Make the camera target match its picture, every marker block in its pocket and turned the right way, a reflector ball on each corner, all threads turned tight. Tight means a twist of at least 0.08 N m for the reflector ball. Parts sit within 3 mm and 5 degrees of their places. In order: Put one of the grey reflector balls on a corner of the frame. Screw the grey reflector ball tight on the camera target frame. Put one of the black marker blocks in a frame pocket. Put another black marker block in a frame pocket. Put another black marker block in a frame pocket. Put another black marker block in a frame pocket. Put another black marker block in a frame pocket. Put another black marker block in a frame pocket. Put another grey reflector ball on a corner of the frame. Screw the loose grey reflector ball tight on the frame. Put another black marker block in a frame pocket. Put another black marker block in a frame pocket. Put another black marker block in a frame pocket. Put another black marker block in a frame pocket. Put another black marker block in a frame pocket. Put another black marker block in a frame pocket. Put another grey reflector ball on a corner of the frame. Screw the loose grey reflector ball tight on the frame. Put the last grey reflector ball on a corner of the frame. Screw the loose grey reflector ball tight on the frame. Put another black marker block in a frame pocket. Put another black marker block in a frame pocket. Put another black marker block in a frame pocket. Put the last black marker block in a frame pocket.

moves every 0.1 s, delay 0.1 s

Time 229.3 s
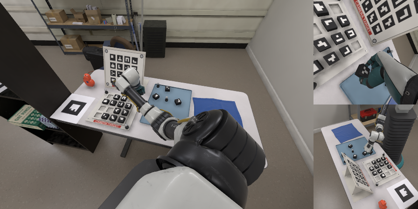C551 R468656383520591462491540591022t515521624i514571625m507545562r490543556l478542551e503618317 E450551

R498499500 B542495514
B541496513
B538496513
B533497511
B525497508
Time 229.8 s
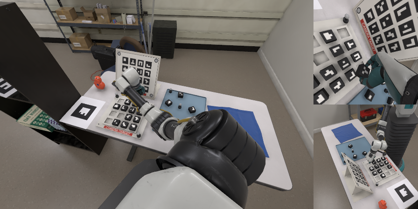C551 R469656382520590462491540591022t514522624i514571625m507545562r490543556l478542551e506618314 E450551

B515498505
hold
hold
hold
hold
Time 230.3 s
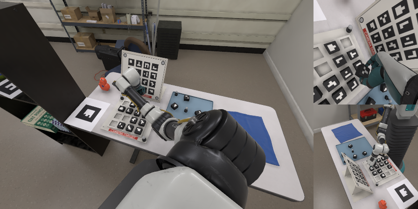C551 R470656382520590462491540591022t514522624i514571625m507545562r490543556l478542551e508618313 E450551

hold
hold
hold
hold
hold
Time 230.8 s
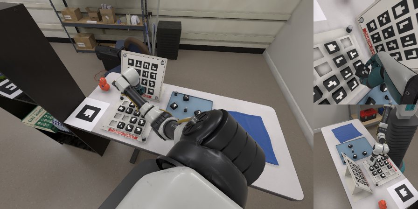C551 R469656382520590462491540591022t514522624i514571625m507545562r490543556l478542551e507618314 E450551

R494498495502502500500
R485499492505505500500
R469501485510509499500
R456502479514513498500
R444504473517517497500
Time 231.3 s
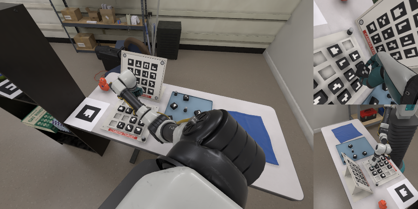C551 R463657380518593467497534594022t514522624i514571625m507545562r490543556l478542551e501619309 E450551

R438504471519519496500
R441506472518518495500
R451509476515514495500
R468517485510509496500
R482523491506505498500
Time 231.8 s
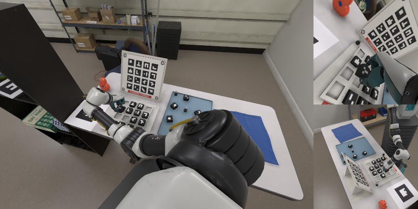C551 R434661368519598491528504596022t514522624i514571625m507545562r490543556l478542551e475614293 E450551

R494522496
R498517497501501501500
R500509498
hold
hold
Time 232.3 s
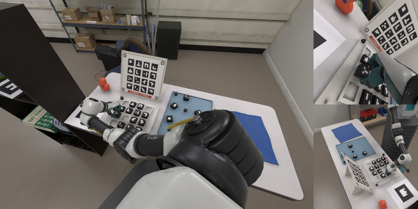C551 R431670367519598493531500595022t514522624i514571625m507545562r490543556l478542551e473612293 E450551

hold
R501499499
R502501498501501500500
R502503498
R501504497
R500504498
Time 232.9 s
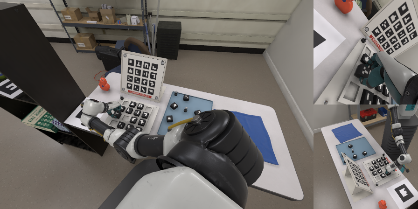C551 R431672367519598494532500595022t514522624i514571625m507545562r490543556l478542551e474613292 E450551

R500504498
R500504499
R500502499
hold
R500499499500500501500
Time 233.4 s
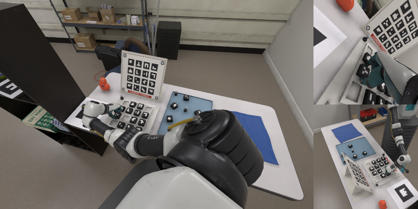C551 R431674366519598494532500595022t514522624i514571625m507545562r490543556l478542551e473612293 E450551

hold
Rt502518496i503481495
Rt502511498i502489498
R500500499t500502500i500498500
Rt500498500i500502500
Rt500496500i500504500
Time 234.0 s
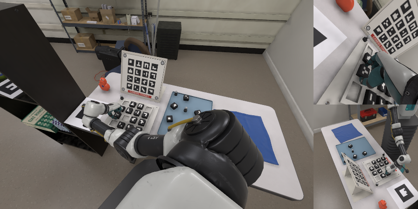C551 R431674367519598494532500595023t514521624i514572625m507545562r490543556l478542551e473613293 E450551

R501496498t500492500i500508500m500499502r500499501l500499501
R501489498t501490500i501511500m500499506r500499502l500500503
R504480499500501500500t501493500r500498506l500499504
R513472501500503500500t501497500m499500506r500499504l501498506
R522470502501505501500i500502500m499500506r500498506
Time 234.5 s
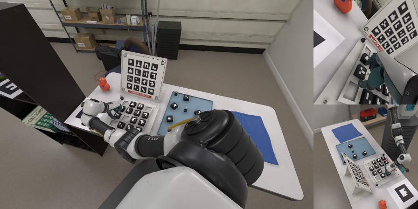C551 R432669366518598493533500594038t515511624i515583625m507544568r490542560l478541554e474613292 E450551

R525475502501506501500t500501500i500499500r500499505l500499502
R521483501500505500500m500499504l500500502
R512491500500503500500
Rr500500501
hold
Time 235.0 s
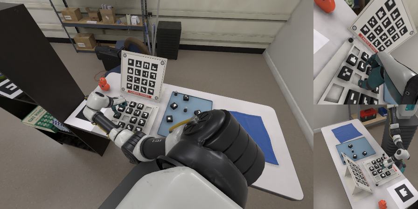C551 R441661368516598493540500592036t515512624i515582625m506543574r490540565l478540559e480618291 E450551

Rl501499501
hold
Rt500498501i500502501m500500503
Rt500492501i502509501m499502517
Rt500484501i505516501m499521540
Rt500480498i506516499m500545546
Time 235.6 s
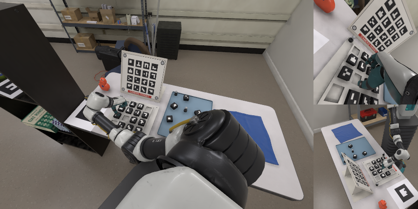C551 R441661368517598493540500592050t515504626i517592626m505545593r490540566l479539560e480618291 E450551

Rt501484497i504513498m501555533
Ri504508498m501544512
Ri503505499m501525501
hold
hold
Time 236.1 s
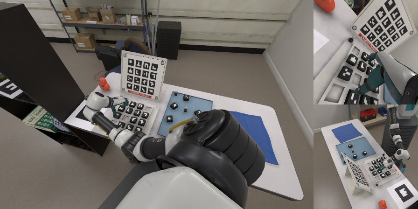C551 R441661368517598493540500592096t515488623i523606624m506606625r490540566l479539560e480618291 E450551

Rm500501500
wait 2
R507499500500502500500t499517502i500490501m500489500
R516499501500504500500t499519502i500488501m500488500
R533499503501508501500i500487500m500489499
R548498505502511502500t500512500i500489500m500488500
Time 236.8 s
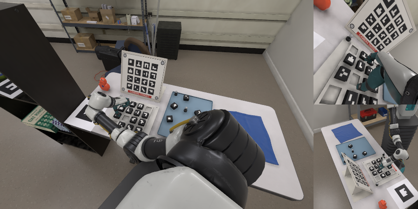C551 R448661368516598492545500589075t515505625i524593625m506595625r490540566l479539560e484620291 E450551

R563499506502515503500t500512500i500488500m500488500
R571499507502517503500t500513500i500488500m500488500
R575500507502519503500t500511500i500489500m500488500
R575500507502519502500t500508500i500488500m500488500
R576499507502519502500t500501500i500495500m500489500
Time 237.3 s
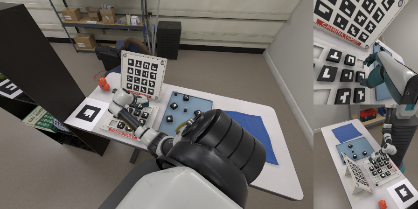C551 R478662372508599492567500575044t515520625i524578625m506579625r490540566l479539560e503627294 E450551

R575499507502518502500t500502500i500495500m500495500
R576499508503518502500
R575499508503519501500t501512498i500493499m500496499r500500498l500501498
R574499507503519501500t501504499i500498499m500497499r499500500l500500499
R572499507503518501500t500499500i501500500m500499500r500500501l500500501
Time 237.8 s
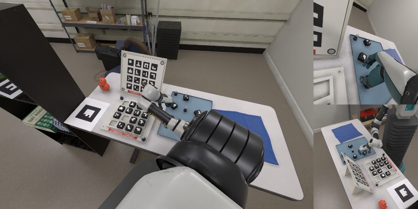C551 R515663376503600495587500550028t515527624i524569625m506570625r490540565l479539559e539624302 E450551

R569499506502517501500i500502501r500500501l500500501
R563498506502516501500
R551498505502513501500
R536499504502510500500
R521501502501506500500
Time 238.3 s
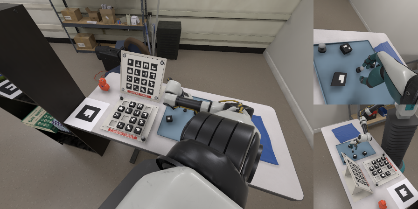C551 R547663379500600500597500524032t515523624i524570626m506570625r490540566l479539559e575594315 E450551

R509504500
R502506500
R500507500
hold
hold
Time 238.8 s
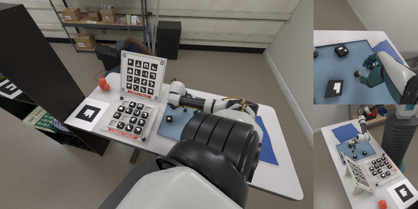C551 R550666380500600500598500522032t515523624i524570626m506570625r490540566l479539559e575594314 E450551

hold
R499499499
hold
R499502499
R499508499
R499516499
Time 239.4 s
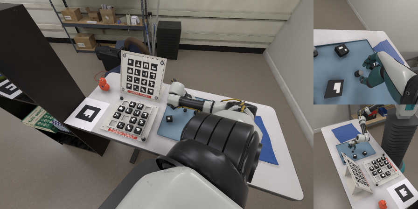C551 R550668380500600500598500522032t515523624i524570626m506570625r490540566l479539559e574598312 E450551

R499523499
R499522500
R498516499
R498508499
R499503499
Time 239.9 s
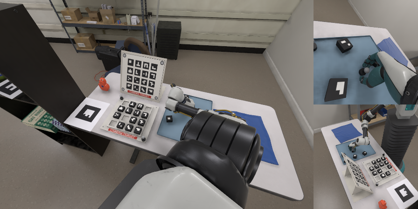C551 R550677380500600500598500522032t515523624i524570626m506570625r490540566l479539559e568607308 E450551

hold
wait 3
R499498500
R498498501
hold
hold
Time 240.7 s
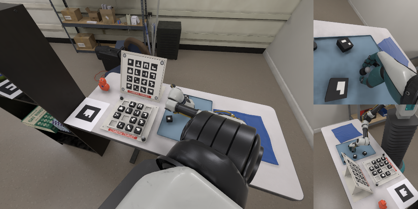C551 R550678380500600500598500522032t515523624i524570626m506570625r490540566l479539559e567608307 E450551

hold
Rt500506500i500494500m500495500
R499499499
Ri500494500
Rt500505500i500493500m500495500
Ri500493499m500495500
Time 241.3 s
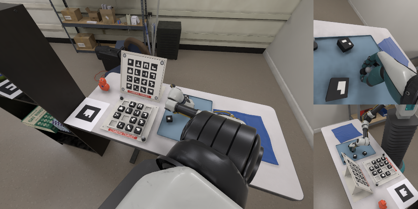C551 R549678380500600500598500522022t515528624i524564626m506565625r490540566l479539559e567608307 E450551

Rt500499500i500499499
Rt501504499i499497499m500500499
Rt501509498i499496499m500499499r500500499l500500499
Rt502513497i499493499m500498499r500500497l501500497
R499497500t501510498i499494499
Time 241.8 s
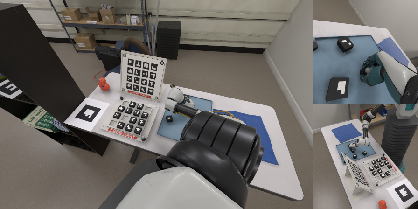C551 R549678380500600500598500522019t514529625i524562626m506563625r490540565l479539559e567608307 E450551

R499490500i499493498m500496499r500500497
R500480500r500500497l500500498
R500468500l500500498
R497460500t502510497r500500497l500500498
R487462500500498500500t502512497m500496498r500500497l501501498
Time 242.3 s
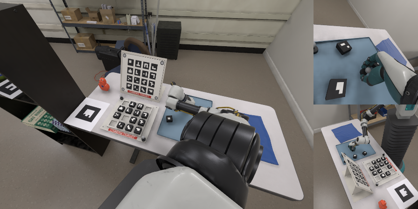C551 R549669380500600501598500522018t514529625i524561626m507563625r490540561l479539555e574598313 E450551

R476470501499495500500t503513496i499493498m499495498l500501498
R461484503499491500500r500501497l500501498
R448493505500488500500l500501498
R436499506500486500500t502512497
R429499506500485500500i498492497r499501499l500501499
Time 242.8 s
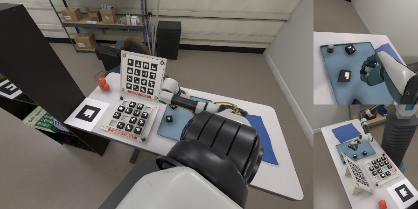C551 R536660381500600500595500532017t515530624i524562626m506562625r490541557l479541552e566605312 E450551

R428499506500485499500
R432500506500485499500
R446506504501488500500r500502499
R461512503501491500500
R479520501501495500500
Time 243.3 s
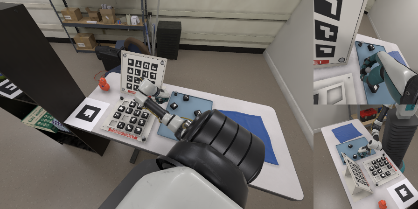C551 R502661385500600500583500556017t515530624i524561626m506562625r490542556l478542551e527624306 E450551

R491525500
R498524499
R500518499
R500509499
hold
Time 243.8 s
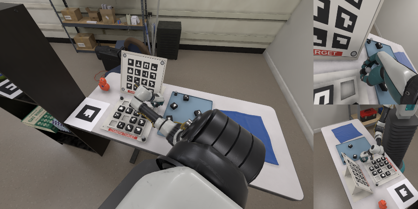C551 R498672385500600500581500558017t515530624i524561626m506562625r490543556l478542551e523626303 E450551

R500499499
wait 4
R500498498
hold
hold
hold
R500499499
R500500500
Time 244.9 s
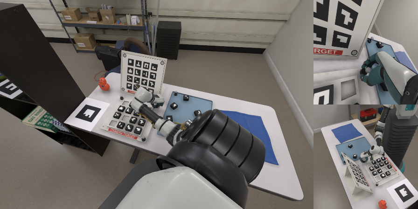C551 R498673385500600500581500558017t515530624i524561626m506562625r490543556l478542551e523626303 E450551

R500501501
R500502501
R500503500t501512497m501496498
R500504499
R500503499
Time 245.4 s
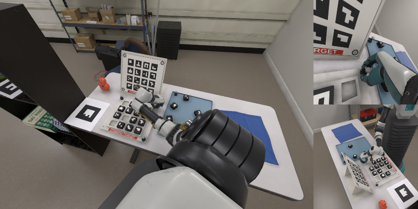C551 R498675386500600500581500558017t514529624i524561626m506562625r490543556l478542551e523626303 E450551

hold
hold
R500498499
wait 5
Rt501511497i499494498
R500497498t501505499i500497500m500498500
R500495498t500499500i500501500m500501500
R500494499t500497500i500502500m500503500
